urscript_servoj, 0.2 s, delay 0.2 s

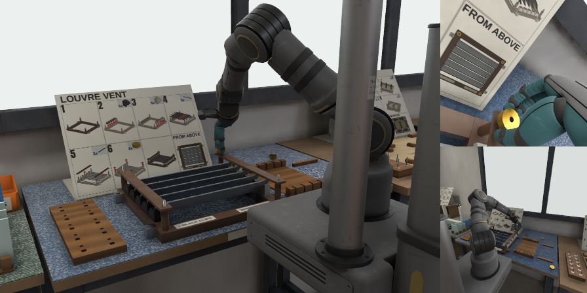R joints -54 43 -59 106 45 22 -1, 557 17 88, -1 1 -100, 92 -40 -2, 22, tips 12 21 105, 20 56 105, 5 55 105. Torso joints 521. Base. Camera -466 625 421, 83 -49 -26, -51 -86 -1
servoj([-0.9399, 0.7449, -1.0335, 1.8455, 0.7786, 0.3790, -0.0218])
rq_move(185)
set_thumb([0.012, 0.021, 0.105])
set_index([0.020, 0.056, 0.105])
set_middle([0.005, 0.055, 0.105])
set_torso([0.521])
set_base([0.000, 0.000, 0.0000])

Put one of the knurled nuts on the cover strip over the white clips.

servoj([-1.0576, 0.8900, -1.1776, 1.8070, 0.7620, 0.4789, 0.2410])
rq_move(231)
set_thumb([0.013, 0.024, 0.104])
set_middle([0.005, 0.054, 0.105])
